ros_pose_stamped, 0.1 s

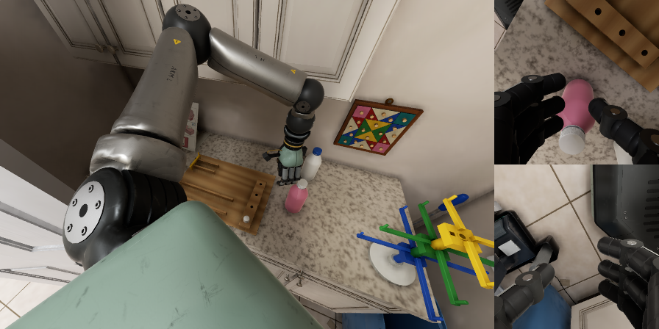R 61 -326 558, -1 0 -100, 0 100 0, 40, tips 0 -30 145, 23 28 146, 0 28 146, -23 28 146. L 471 224 1175, -10 -2 -99, 54 84 -7, 21, tips 0 20 145, 23 -19 146, 0 -19 146, -23 -19 147. Base. Head 45 48. Camera 110 55 1663, 47 47 -74, 70 -71 0
right_pose: {position: {x: 0.0608, y: -0.3262, z: 0.5580}, orientation: {x: 0.001, y: -1.000, z: 0.001, w: 0.007}}
right_gripper: {position: 0.0398}
right_thumb: {thumb_x: 0.0000, thumb_y: -0.0299, thumb_z: 0.1448}
right_index: {index_x: 0.0230, index_y: 0.0276, index_z: 0.1464}
right_middle: {middle_x: 0.0000, middle_y: 0.0276, middle_z: 0.1464}
right_ring: {ring_x: -0.0230, ring_y: 0.0276, ring_z: 0.1464}
left_pose: {position: {x: 0.4706, y: 0.2241, z: 1.1753}, orientation: {x: -0.281, y: -0.958, z: 0.025, w: 0.046}}
left_gripper: {position: 0.0213}
left_thumb: {thumb_x: 0.0000, thumb_y: 0.0204, thumb_z: 0.1450}
left_index: {index_x: 0.0230, index_y: -0.0188, index_z: 0.1462}
left_middle: {middle_x: 0.0000, middle_y: -0.0186, middle_z: 0.1462}
left_ring: {ring_x: -0.0230, ring_y: -0.0189, ring_z: 0.1468}
base: {forward: 0.0000, left: 0.0000, turn_left: 0.000}
head: {pan: 0.780, tilt: 0.838}

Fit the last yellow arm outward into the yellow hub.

right_pose: {position: {x: 0.0608, y: -0.3262, z: 0.5583}, orientation: {x: 0.001, y: -1.000, z: 0.001, w: 0.007}}
right_gripper: {position: 0.0401}
right_thumb: {thumb_x: 0.0000, thumb_y: -0.0298, thumb_z: 0.1449}
right_index: {index_x: 0.0230, index_y: 0.0279, index_z: 0.1465}
right_middle: {middle_x: 0.0000, middle_y: 0.0279, middle_z: 0.1465}
right_ring: {ring_x: -0.0230, ring_y: 0.0279, ring_z: 0.1465}
left_pose: {position: {x: 0.4590, y: 0.2640, z: 1.1418}, orientation: {x: -0.249, y: -0.967, z: 0.025, w: 0.041}}
left_gripper: {position: 0.0214}
left_thumb: {thumb_x: 0.0000, thumb_y: 0.0203, thumb_z: 0.1451}
left_index: {index_x: 0.0230, index_y: -0.0187, index_z: 0.1463}
left_middle: {middle_x: 0.0000, middle_y: -0.0185, middle_z: 0.1462}
left_ring: {ring_x: -0.0230, ring_y: -0.0189, ring_z: 0.1461}
base: {forward: 0.0000, left: 0.0001, turn_left: 0.000}
head: {pan: 0.778, tilt: 0.838}
